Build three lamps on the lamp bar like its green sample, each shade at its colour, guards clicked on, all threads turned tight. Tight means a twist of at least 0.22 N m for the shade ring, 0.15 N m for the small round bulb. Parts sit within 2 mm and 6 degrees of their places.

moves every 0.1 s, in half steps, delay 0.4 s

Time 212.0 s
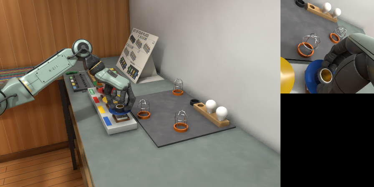C524 R477607467501600500595499469036t519528648i531583650m508584650r487552568e382577421

R500498502498454502500i500501500
R498498498500426502500t500499500i500501500m500501500
R498498496500426500500t500497500i500503500m500502500
R500500498502430498500t500496500i500504500m500504500
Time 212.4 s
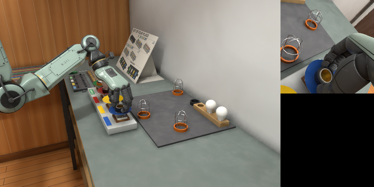C524 R477607467501600500577499437039t518527649i531585650m508585650r487552568e390576428

R500500502502432498500t500497500
R500500500500436500500r500498504
R500500498500440500500t501500500r500499506
R500498498502442498500r500499506
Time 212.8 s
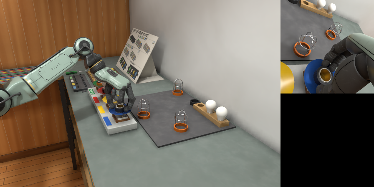C524 R477607467500600500599500485044t518524649i531588650m508588650r487552568e380577420

R500498500502442498500r500499505
R500500500500442500500r500498504
R502500500500442500500r500499504
R502500498502440500500r500500503
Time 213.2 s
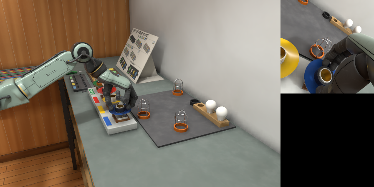C524 R477607467500600500595500532047t519523649i531589650m508590650r487550573e376576419

R502500498500438500500r500500502
R500500500500432502500r500500502
R500500500500428502500t501501500i500498500m500499500
R502500498500428502500t501504500i500495500m500496500
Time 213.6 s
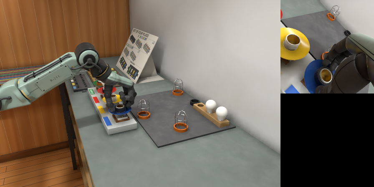C524 R477607467501600500567499574047t519523649i531589650m508590650r487549578e379577421

R502500498500428502500t500505500i500494500m500495500
R502500500500440502500t500505500m500495500
R500500500498460502500t500502499i500498499m500499499
R498500500498488502500t500506499i499496499m500498499r500500498
